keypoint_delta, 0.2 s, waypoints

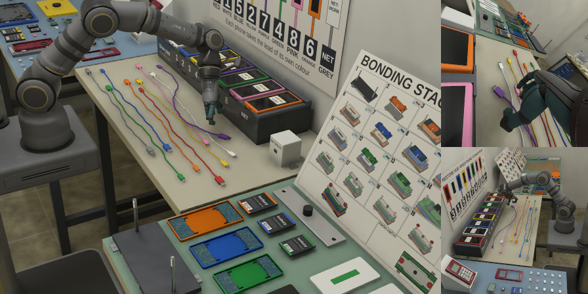R 3 756 1334, 21 98 0, -26 5 -96, 31, tips 13 9 91, 13 70 92, 5 36 63. Base. Camera 802, 1 54 84, 100 -2 0

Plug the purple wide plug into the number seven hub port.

R502518492501502472499500510t502512500i501490500m500500500 B500500500
